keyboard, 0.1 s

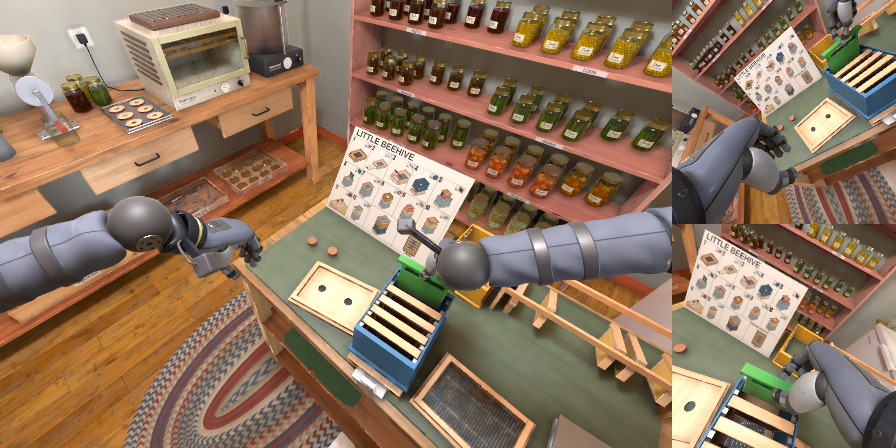R 197 546 386, -20 97 15, 61 0 79, 5, tips 15 32 125, 16 60 126, 7 45 63, -10 42 56, -22 42 51. L -179 486 352, 0 100 0, -62 0 -78, 24, tips 15 -27 124, 21 -66 125, 4 -66 125, -12 -67 122, -28 -68 109. Base. Camera 1584, 0 72 69, 100 0 0

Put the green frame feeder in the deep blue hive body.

R> f14 x5 L> x1
